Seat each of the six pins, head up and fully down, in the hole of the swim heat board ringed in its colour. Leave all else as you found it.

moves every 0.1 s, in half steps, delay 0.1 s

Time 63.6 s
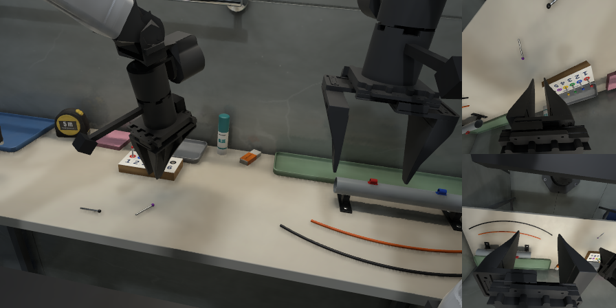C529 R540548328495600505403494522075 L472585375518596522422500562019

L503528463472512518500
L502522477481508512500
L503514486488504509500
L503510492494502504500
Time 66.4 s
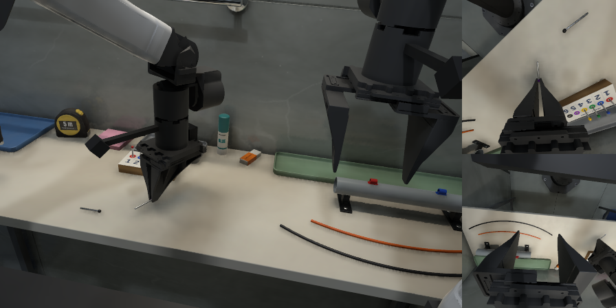C529 R540548328495600505403494522075 L472591369506600501423504564004

L508412584542474477500
L511416589540476476500
L509448594535480480500
L505480599531480484500
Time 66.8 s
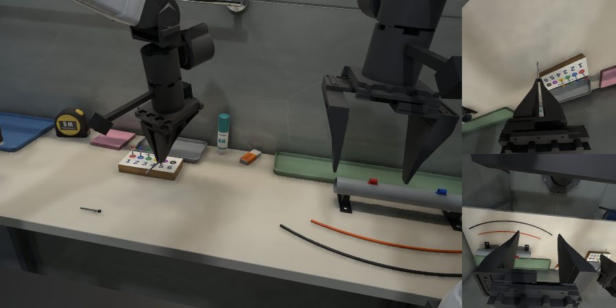C529 R540548328495600505403494522075 L473578385516595526415500552004

L505488604531480484500
L506488602532480482500
L503498586532478482500
L500514566529478483500
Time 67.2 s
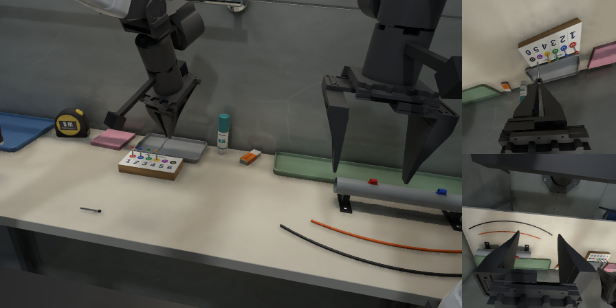C529 R540548328495600505403494522075 L474574403522585547409500542004

L495532537524482485500
L498532518524484487500
L498522512521486488500
L498504512516490491500
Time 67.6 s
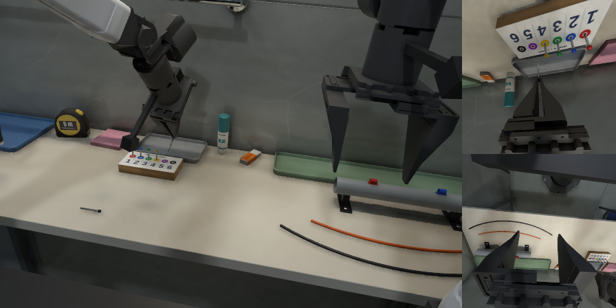C529 R540548328495600505403494522075 L475581412523573564405503531004

L503488510512494491500
hold
hold
hold
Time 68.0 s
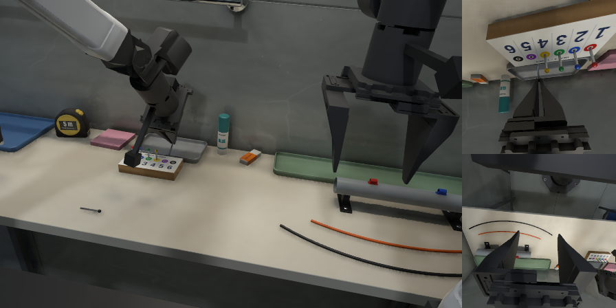C529 R540548328495600505403494522075 L474583413522568569404504527004

L503488499503498497509
L501492496
L500492494503500499509
L500490494503500499509
